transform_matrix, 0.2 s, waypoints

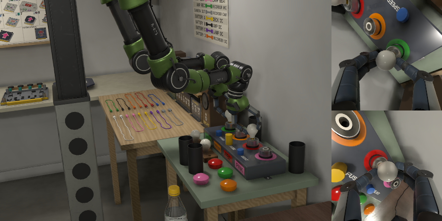R 562 -55 130, 42 -22 -88, 77 -42 48, 36, tips 0 -27 145, 12 26 147, -12 26 146. L 563 166 131, 28 -39 -88, -52 71 -48, 37, tips 0 27 145, 12 -27 146, -12 -27 146. Base. Camera -149 -1471 713, 24 92 -30, 96 -27 -6
right matrix: 0.474 0.773 0.422 0.562 0.881 -0.417 -0.224 -0.055 0.002 0.478 -0.879 0.130; gripper: 0.036; thumb: 0.000 -0.027 0.145; index: 0.012 0.026 0.147; middle: -0.012 0.026 0.146
left matrix: -0.811 -0.517 0.276 0.563 -0.586 0.709 -0.393 0.166 0.008 -0.480 -0.877 0.131; gripper: 0.037; thumb: 0.000 0.027 0.145; index: 0.012 -0.027 0.146; middle: -0.012 -0.027 0.146
base: 0.000 0.000 0.000

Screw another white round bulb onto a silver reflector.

right matrix: 0.904 0.374 0.206 0.564 0.427 -0.799 -0.423 -0.053 0.007 0.471 -0.882 0.128; gripper: 0.022; thumb: 0.000 -0.020 0.143; index: 0.012 0.020 0.145; middle: -0.012 0.019 0.145
left matrix: -1.000 0.008 -0.009 0.565 0.011 0.880 -0.475 0.167 0.004 -0.475 -0.880 0.130; gripper: 0.022; thumb: 0.000 0.019 0.143; index: 0.012 -0.020 0.144; middle: -0.012 -0.021 0.145
